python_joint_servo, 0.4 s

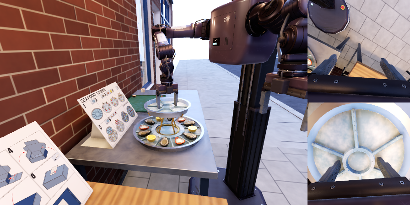R joints 91 23 -113 106 -68 -5 78, 399 -64 177, 0 0 -100, -100 -7 0, 92. L joints 25 134 -55 143 -47 8 116, 213 413 277, 0 0 -100, 0 100 0, 110. Torso joints 849. Base. Camera 663 727 482, -22 -92 -33, -97 25 -5
right.servo_j([1.596, 0.405, -1.971, 1.854, -1.190, -0.089, 1.355])
right.gripper.move(0.092)
left.servo_j([0.441, 2.331, -0.960, 2.499, -0.821, 0.141, 2.033])
left.gripper.move(0.110)
torso.move(0.849)
base.move(0.000, 0.000, 0.000)

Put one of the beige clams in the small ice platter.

right.servo_j([1.597, 0.411, -1.972, 1.860, -1.190, -0.091, 1.354])
